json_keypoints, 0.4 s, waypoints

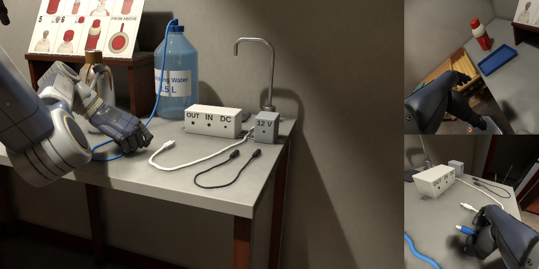R 538 -351 7, 43 -15 -89, -32 -95 0, 17, tips 17 25 107, 17 69 108, 6 44 74, -10 40 66, -21 39 59. L 481 -64 313, 2 -3 -100, -35 -93 3, 96, tips 15 12 123, 21 -106 124, 4 -106 125, -13 -107 122, -28 -104 102. Camera -266 -561 331, 94 5 -34, 5 -100 0
{"right": {"points": [486.8, -333.1, 114.2, 544.0, -333.3, 7.2, 532.3, -367.9, 7.3], "thumb": [16.8, 24.9, 106.6], "index": [17.1, 69.2, 107.8], "middle": [6.1, 43.6, 74.3], "ring": [-9.6, 40.4, 66.0], "little": [-21.3, 39.0, 59.5]}, "left": {"points": [479.2, -59.8, 433.2, 460.5, -118.0, 314.7, 501.7, -9.6, 311.8], "thumb": [15.0, 12.0, 123.1], "index": [21.1, -105.7, 124.2], "middle": [4.0, -106.2, 125.3], "ring": [-12.6, -106.9, 121.5], "little": [-28.2, -104.4, 102.2]}}

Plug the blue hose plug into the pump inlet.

{"right": {"points": [491.5, -333.2, 103.7, 548.8, -333.4, -3.2, 537.2, -367.8, -3.2], "thumb": [16.8, 24.7, 106.7], "index": [16.5, 69.0, 107.9], "middle": [6.0, 43.7, 74.8], "ring": [-9.6, 40.6, 65.9], "little": [-20.4, 39.0, 59.6]}, "left": {"points": [478.7, -59.6, 433.1, 460.2, -118.0, 314.7, 501.3, -9.6, 311.7]}}
